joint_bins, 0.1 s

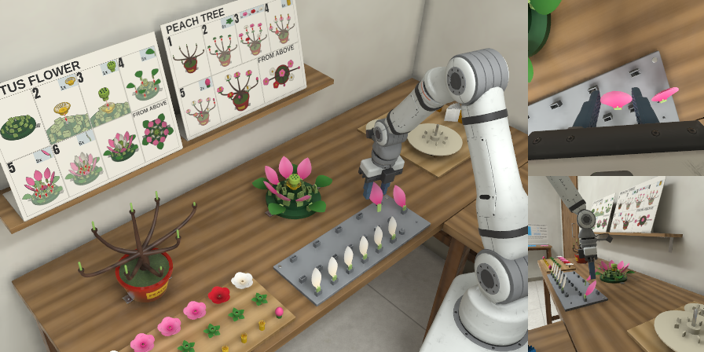R joints 36 29 117 0 28 0, 458 -286 77, 9 -6 -99, -59 -81 0, 43. Torso joints 453. Camera 59 990 1188, 40 -67 -63, -86 -52 1

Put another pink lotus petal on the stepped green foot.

122 134 115 120 139 177 96 128
